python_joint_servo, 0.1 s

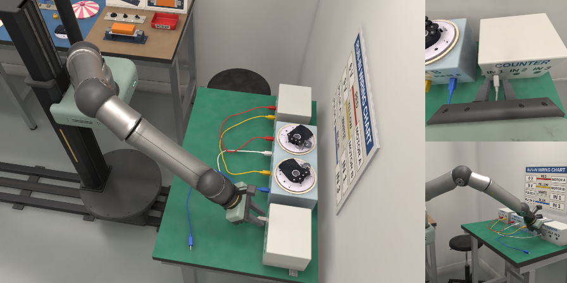R joints 62 64 41 77 -12 15 -41, 684 -392 49, 70 0 -72, 0 -100 0, 27. Torso joints 493. Camera 616 -885 1042, -9 60 -79, 99 16 0
arm.servo_j([1.085, 1.110, 0.718, 1.340, -0.217, 0.265, -0.707])
arm.gripper.move(0.027)
torso.move(0.493)

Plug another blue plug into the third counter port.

arm.servo_j([1.089, 1.104, 0.720, 1.345, -0.215, 0.266, -0.706])
